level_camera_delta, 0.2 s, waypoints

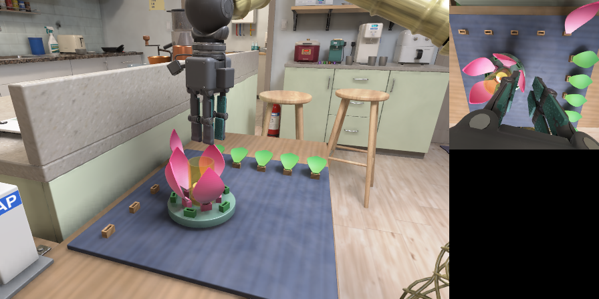R -32 175 546, -2 100 -2, 55 3 84, 27. Base. Camera 331, 0 37 93, 100 -1 0

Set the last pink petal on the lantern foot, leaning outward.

R482494530501591498500 B500500500
